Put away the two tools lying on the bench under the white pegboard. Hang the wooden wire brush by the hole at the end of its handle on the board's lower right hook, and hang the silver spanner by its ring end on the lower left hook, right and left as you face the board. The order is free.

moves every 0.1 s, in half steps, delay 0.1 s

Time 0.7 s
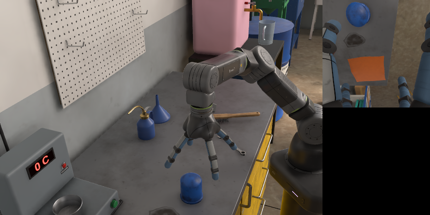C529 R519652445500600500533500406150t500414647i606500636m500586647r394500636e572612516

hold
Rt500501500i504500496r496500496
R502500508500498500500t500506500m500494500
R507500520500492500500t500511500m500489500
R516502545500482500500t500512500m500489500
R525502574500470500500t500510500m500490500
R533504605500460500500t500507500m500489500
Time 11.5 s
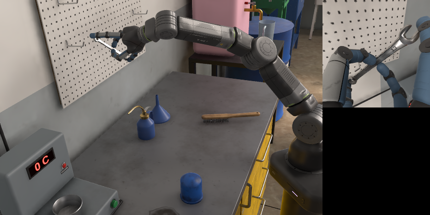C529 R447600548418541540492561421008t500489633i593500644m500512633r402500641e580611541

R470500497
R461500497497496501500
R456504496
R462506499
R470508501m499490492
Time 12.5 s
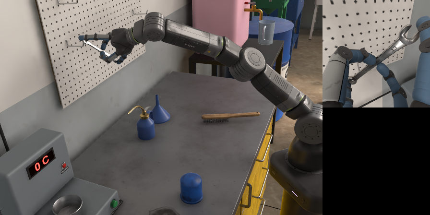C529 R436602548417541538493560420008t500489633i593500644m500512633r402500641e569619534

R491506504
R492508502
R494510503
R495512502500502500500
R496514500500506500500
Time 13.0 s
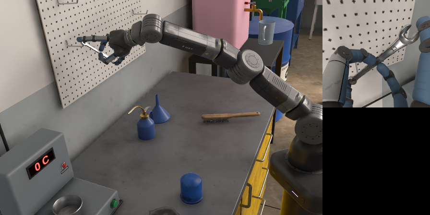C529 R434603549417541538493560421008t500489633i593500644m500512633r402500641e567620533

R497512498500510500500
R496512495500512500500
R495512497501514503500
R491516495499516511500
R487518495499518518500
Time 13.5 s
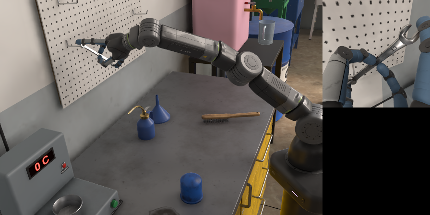C529 R433606549419540543488560421008t500489633i593500644m500512633r402500641e565621531

R483520493495518525500
R481520494493518528500
R481518494492518530500
R480516491491518529500
R480514491490516531500
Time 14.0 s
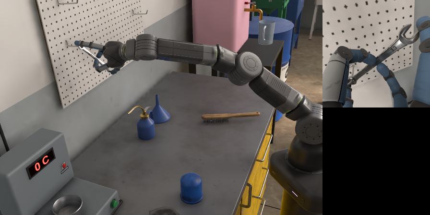C529 R430609548420528552469555422008t500489633i593500644m500512633r401500641e566621531

R478516490488516530500
R477514492485514531500
R478512490482512529500
R478512490481510531500
R478510490480510528500
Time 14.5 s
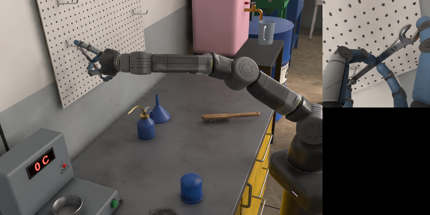C529 R426612546421516559450540423008t500489633i593500644m500512633r401501641e562625527

R480508491482508524500m498490493
R483506493485506519500
R490504497
hold
hold
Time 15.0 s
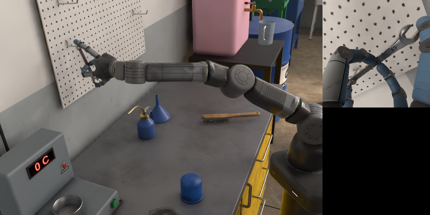C529 R422613544422509562441522422008t500489633i593500644m500512633r401501641e558630523

hold
Rt500505496m499493495r503499501
Rt500502499i499500500m500497499r501500501
Rt500499500i500500501m500501500r499500500
Rt500498500i500500501r500499500
Rt500497500i499500500m500503500r500499500
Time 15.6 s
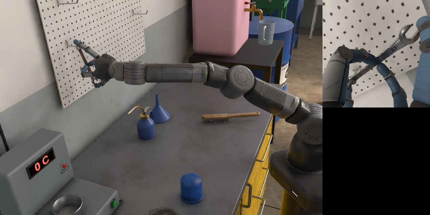C529 R422613544422509562441522422008t500489634i593500643m500512633r400502640e558630523

Rt500497500m500503500r502499501
Rt500494500i504500498m500506500r498499499
R500500500499500502500t500491500i513500493m500509500r492498495
Ri516500490r492497494
Rt500495499i513500491r485497488
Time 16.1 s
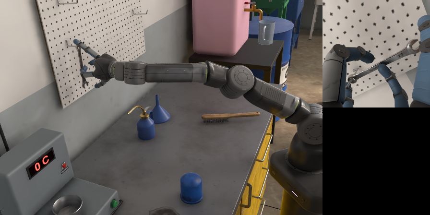C529 R422613544422509562441522422020t500482633i597500642m500518633r397502639e558630523

Ri511500491r488497489
Ri508500494r488497489
Rr491498492
R505498496i503500498r492498492
R511496492r493499493
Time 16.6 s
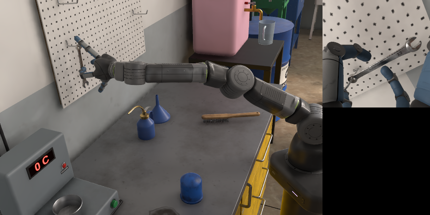C529 R422613544422509562441521422030t500477632i614500630m500523633r386500630e558630523

R524494481498500499500r500500499
R538492473497498496500r504501504
R561490465495492488500
R577488460494488483500r503501503
R590490458490484476500
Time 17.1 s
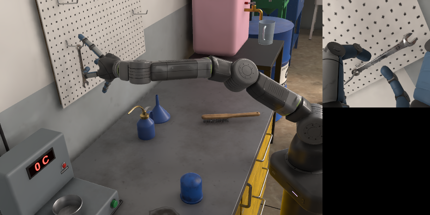C529 R427612540421511561442521421030t500477632i614500629m500523633r383499627e563624527

R591492456489482474500
R576494467490484476500e567450535
R556496474495488481500
R530500487
R516500493498496495500
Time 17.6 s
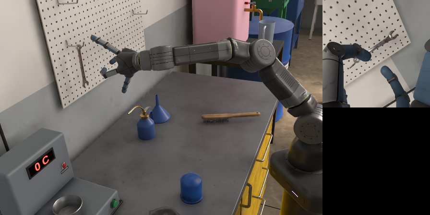C529 R443611532418527551455524414030t500477632i614500629m500523633r385500629e578610534

hold
hold
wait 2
Rt500498502i499500501m500502502r501500501
Rt500486510i492500506m500516510r508500506
Rt500463517i482500512m500539516r518500513
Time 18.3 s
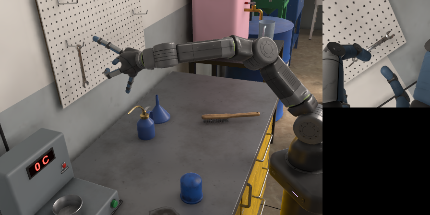C529 R445611531418529549457524413031t500476633i614500629m500523633r386500629e580609535

Rt500451513i475500515m500555512r525500515
Rt500452504i479500511m500549503r522500512
Rm500531498
Rt500485497i494500503m500513497
hold
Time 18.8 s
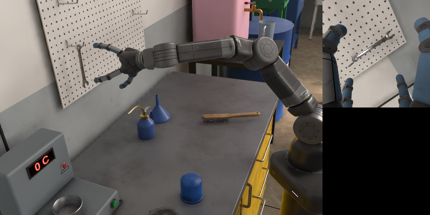C529 R445611531418529549457524413147t500419648i588500645m500582648r412500645e580609535

hold
R500506496499494497500t500510500i493500501m500495500r507500501
R500516491495484493500t500513500i487500500m500489500r513500500
R504532480490468485500t500512500m500488500r513500500
R510548469487452479500t500508500i490500500m500489500r511500500
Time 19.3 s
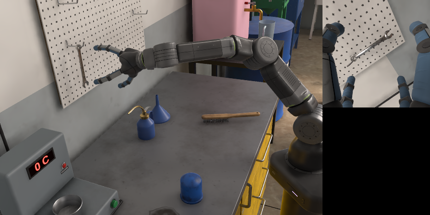C529 R445612530417531547460524412142t500423647i580500647m500581647r420500647e580609536

R525562459483436472500t500506500i489500500m500489500r512500500
R541570454483426468500i489500500m500489500r512500500e534532604
R565574454485420464500t500504500i489500500m500489500r512500500e529554617
R584574455488418464500t500506500i489500500m500489500r512500500e518576620
R604572464492416461500t500507500i489500500m500489500r512500500e515586613
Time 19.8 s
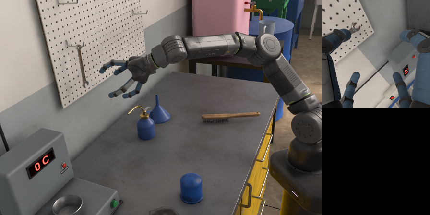C529 R451625521414550506504518402115t500432647i564500647m500564647r438500647e587613552

R618568474495418463500t500508500i489500500m500489500r512500500e513592601
R629566489500420463500t500508500i489500500m500488500r511500500
R634564501503422465500t500509500i490500500m500490500r505500500
R638562515507426467500t500509500i495500500m500495500r505500500
R639560525508428470500t500510500i496500500m500496500
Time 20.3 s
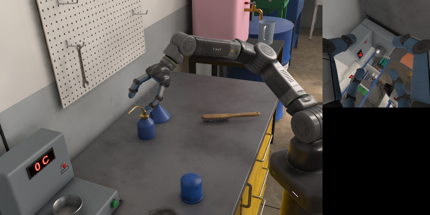C529 R475640515439570462559507419088t500444647i548500647m500548647r453500647e591630572

R636558539511432472500t500501499i496500499m500496499r504500499
R633556549513434473500t500504499i490500498m500490498r509500498
R631554561515436476500t500504500i499500500m500499500r500501500
R628552571517436477500t500504500i498500500m500498500r502500500
R624554582518438480500t500507499i495500499m500495499r505500499
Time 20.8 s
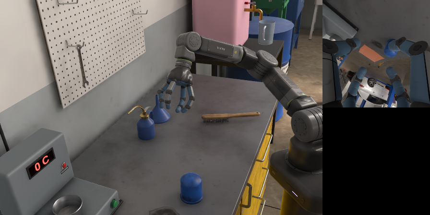C529 R503652521476581447589498455071t500453646i540500646m500540646r460500645e597640581

R618554588518438480500t500502500i503500500m500503500r497500500
R610552598519438483500r496500501e540508518
R605552604520438484500e552478509
R596554611521438487500e564444496
R589554616522438489500e568426485
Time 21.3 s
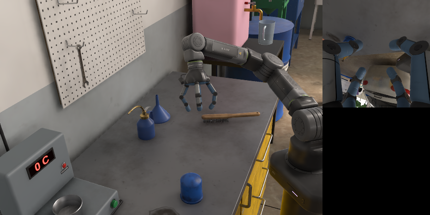C529 R528662539508588454599490496070t500457646i543500646m500543646r457500646e605644586

R580554620521438491500e565418474
R571556624522436494500e555418467
R561560625521434496500e543426464
R550564624520434497500e532436463
R539564615516436500500e523448467
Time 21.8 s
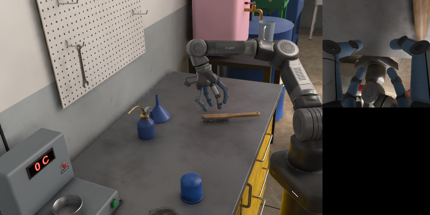C529 R546674564529593476591481537071t500456646i544500646m500544646r456500647e618629581

R530562603513442501500e517470482
R520552580511452501500
R511538554509466500500
R504522530504480500500
hold
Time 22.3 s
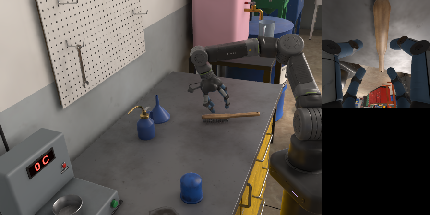C529 R552686584534594497571476567071t500456646i544500646m500544646r456500647e622623578

hold
hold
hold
R503512499t500502500i497500500m500497500r503500499
R504524500t500505499i492500499m500492499r509500498
R511544501t500501500i498500500m500498500r503500500
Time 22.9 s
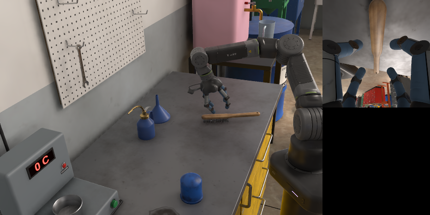C529 R552688586535594499568476569071t500457646i544500646m500544646r456500647e622624578

R513556501t500499500i501500500m500501500r499500500
R515560502m500504501r496500501
R515554502
R513542501
R510528499
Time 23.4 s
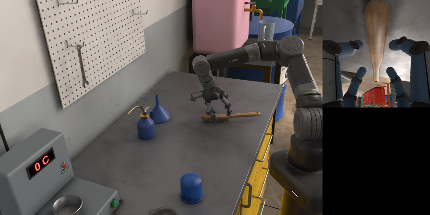C529 R555698586535594499568475569069t500458646i542500646m500542647r458500646e624626580

R505516498
hold
hold
hold
Rt500502500i498500500m500497500r503500500
Rt500504500i496500500m500495500r505500500
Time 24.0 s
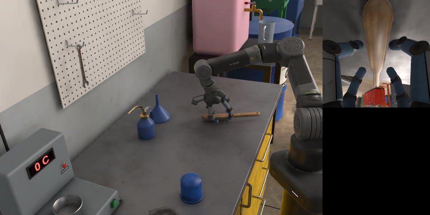C529 R556702586535594499568476569069t500457646i542500646m500543647r458500646e625627581

hold
Rt500504500i496500500m500495500r505500500
Rt500504500i496500500m500495500r505500500
Ri496500500m500495500r505500500
Rt500504500i496500500m500495500r505500500
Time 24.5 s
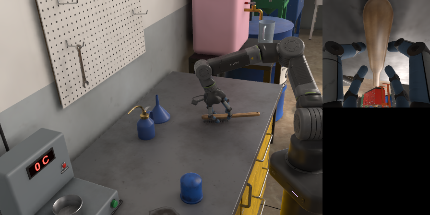C529 R556702586535594499568476569057t500463646i537500646m500536647r465500646e625627581

Rt500504500i496500500m500495500r505500500
Ri496500500m500495500r505500500
Rt500504501i496500501m500495500r505500500
Rt500504501i496500501m500498500r505500500
Rt500504501i496500501m499500500r499500500
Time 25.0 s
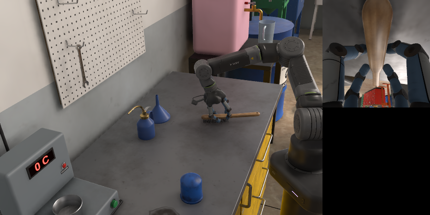C529 R556702586535594499568476569046t500469647i532500647m501530647r470499647e625627581

Rt500505500i495500500m499501500r499501500
Rt500506500i494500500
Rt500503499i496500499m500495499r504501499
Rt500507497i489500496m500487496r513500496
Rt500511495i483499492m500479492r520500492
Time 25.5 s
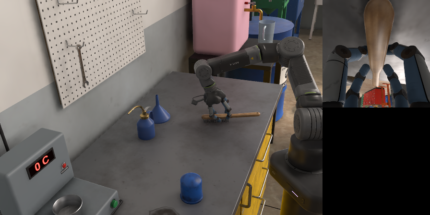C529 R556702586535594499568476569041t500473647i528501648m500531647r470500647e625627581

Rt500512494i481499491m499479491r520500491
Ri483498492r518503492
Rm496483493r516505493
Ri485496494m495484493r516506494
Rt500509496i485495494
Rr516507494
hold
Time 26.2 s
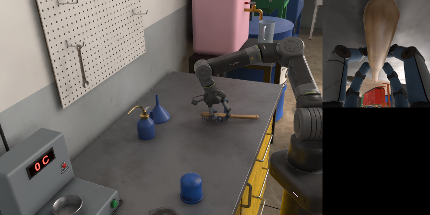C529 R556702586535594499568476569033t500477645i524502645m503526646r475497645e624627581

Ri485494494m494483493r516508493
R500498500
R500494500
R500484500i485493494m493483493r516509493
R500470500502502501500
R499450502503506502500e506484490
R496430503505514503500i485492493m492483492r516510493
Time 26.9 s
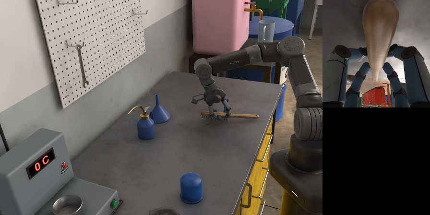C529 R556700586535594499568476569034t500477645i525502646m503526646r475498645e625626580

R493414505510530506500
R487404507517546510500
R483402511523564513500m491482492r516510493
R478402515527574517500
R475406520528582520500
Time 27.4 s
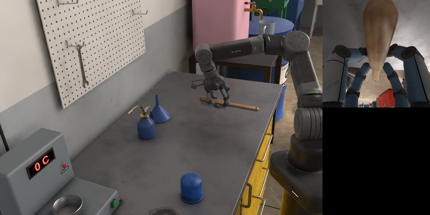C529 R554683587530595500583474549034t500477645i525502646m503526646r475498645e626619574

R472410521526584523500i485491494m490482492r516511493
R471414523525584525500e504460459
R469418524523584529500
R468420525520584530500
R465422526517586532500i485490493m489482492r516512493
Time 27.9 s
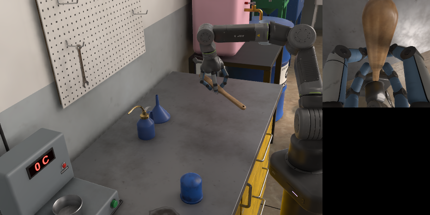C529 R548665592515599505598485489034t500477645i525501646m503526646r475498645e627609565

R464422528513586535500
R463424530511586538500
R463426530508586539500
R463428530505582540500i486490493m488482491
R463430530500582541500
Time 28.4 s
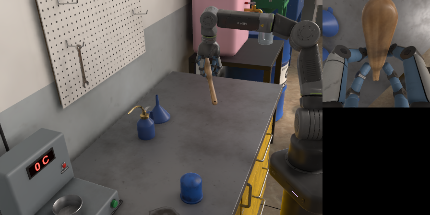C529 R540649598496599512574511434034t500477645i525501646m503526646r475498645e627603557

R463432530499580543500t500508497i485490493r517511492
R463432530494580544500e506496494
R465434531491578545500e511506509
R465434531487576548500e514510517
R465434531484574550500e512504507
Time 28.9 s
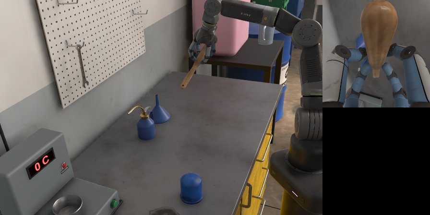C529 R532635605475595519520524405034t500476645i525500646m502526646r475499646e627601554

R465434531481574551500e513506510
R467434530478572552500e512504507
R468434528474568554500e516508513
R470436529472566555500e517506507
R472436530468564558500e517508510
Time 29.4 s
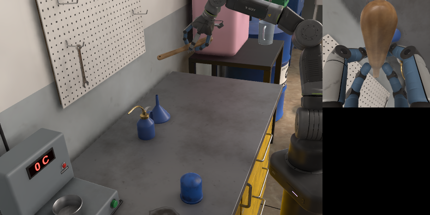C529 R525621611453585526463509407034t500476645i525500646m502526646r475499646e629602556

R473434528464562558500e517506510
R475436529461558558500e516506509
R474438531462552557500e513510514
R466448532466544550500e500512516
R460462535473534540500
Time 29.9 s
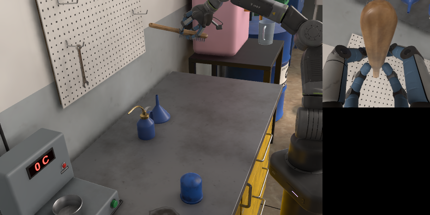C529 R519607618434568532433466434034t500476646i525500646m502526646r475499646e632604558

R455478537481522526500
R453492536
R459500528
R472504521501502503500i485490492m489484492r516511492
R484502512
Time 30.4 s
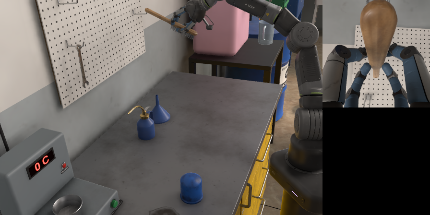C529 R510602625428560535432446451034t500476646i525500646m502526646r475499646e626607562

hold
R496500503
hold
hold
hold
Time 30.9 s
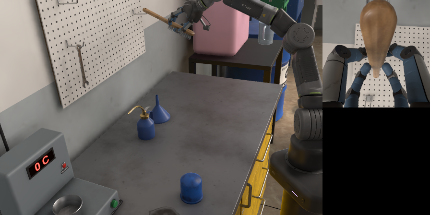C529 R508603627427559536432446451034t500476646i525500646m502526646r475499645e623608563

R503502504501500503500
R503506506501500507500
R504510514500502512500
R503512520500504516500
R504512523500504516500
R506508522
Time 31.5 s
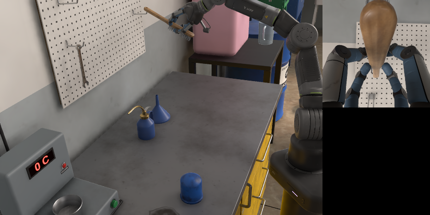C529 R508604629424554537435442451034t500476646i525500646m502526646r475499645e627608564

R508504518
R507502513
hold
hold
hold
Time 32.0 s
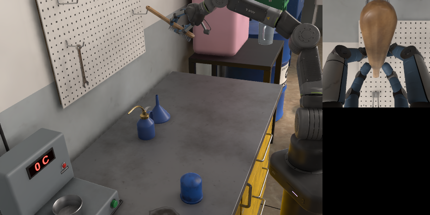C529 R509605632423551537437439452034t500476646i525500646m502526646r475499645e630609565

hold
R499502502
R496504503499500502500
R494508503
R494510503
R494512503
R494512503
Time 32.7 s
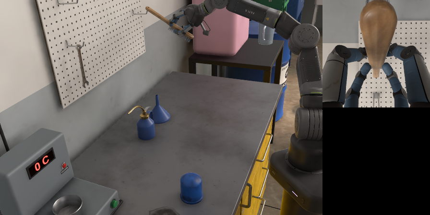C529 R508606633422551537437439452034t500476646i525500646m502526646r475499645e630610565

R494514503
R495514502502500501500
R494516503
R494516503501500503500
R491518504503500504500
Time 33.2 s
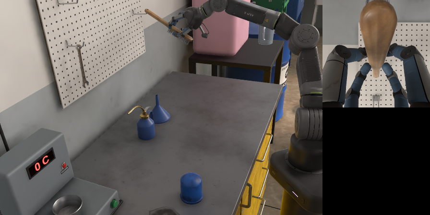C529 R507609633422550538437439452034t500476646i525500646m502526645r475499645e630610566

R491520504502500505500
R488522505505500507500
R487526507505500512500
R482530508508500518500
R478536511510500524500
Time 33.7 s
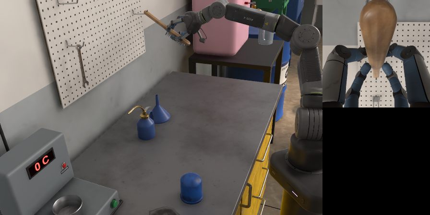C529 R505614634419545539441437450034t500476646i525500646m502526645r475499645e631611567

R475540511512500527500
R473540512512500527500
R470536513512500527500
R468534512512500527500
R465534513512500527500
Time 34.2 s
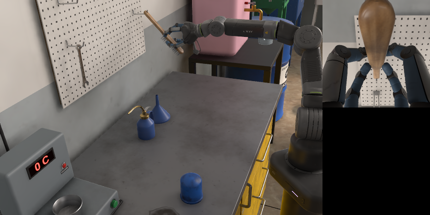C529 R499621637413525542453431444034t500476646i525499646m502526645r475499645e635612568

R464532515512500527500
R464530515512500527500
R463526516512500527500
R463524516515500527500
R463522518515500527500
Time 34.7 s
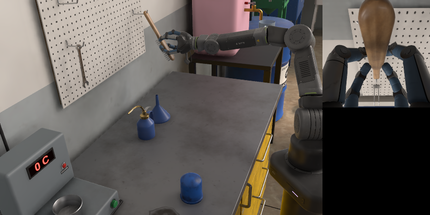C529 R492627640410502543468429437034t500475646i525499646m502526645r475499645e626610566

R463520518514500528500
R460518519512500527500
R457516520512500527500
R455516519514502528500
R454514520514502528500
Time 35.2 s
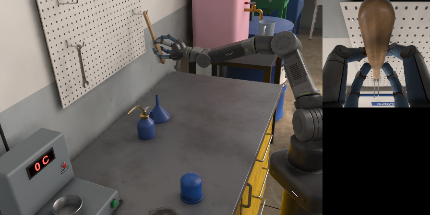C529 R484631645412480542482431430034t500475646i525499646m502525645r475499645e617617572

R452512521514500528500
R451510523512500527500
R452508521511500525500t500510496i485492493m488485494
R458506518509500521500
R466506516507500516500
